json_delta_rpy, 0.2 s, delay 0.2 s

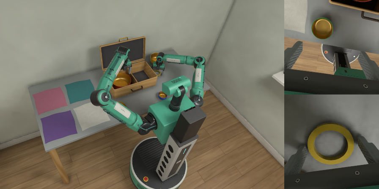R 658 -293 815, 1 1 -100, -70 -71 -1, 100. L 447 226 1175, 0 0 -100, 0 -100 0, 110. Base. Camera -589 790 2293, 53 -40 -75, -50 -86 11

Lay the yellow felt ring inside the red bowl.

{"right": {"position": {"x": 0.0, "y": -0.3, "z": 0.8}}}
